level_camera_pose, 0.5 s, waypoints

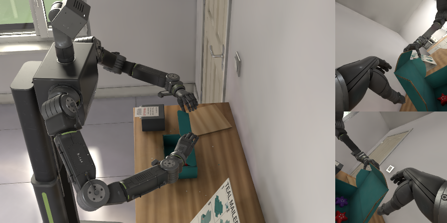R 52 1200 1352, 30 67 68, 29 -74 61, 74, tips 12 -4 105, 18 83 105, 3 82 106, -10 83 102, -24 83 89. L 66 1215 1595, 31 62 -72, -25 79 57, 75, tips 13 4 104, 17 -83 105, 4 -83 105, -11 -83 102, -23 -83 88. Base. Camera 1397, -1 60 80, 100 2 0
R513800588530567568529426561074t500500500i500500500m500500500r500500500l500500500 L516804649531562428475579557075t500500500i500500500m500500500r500500500l500500500 B500500500

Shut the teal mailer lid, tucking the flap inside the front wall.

R520804590522562576517421559073i500499500m501500500r500499500l501501500 L516804649531562428475579557074t500500501
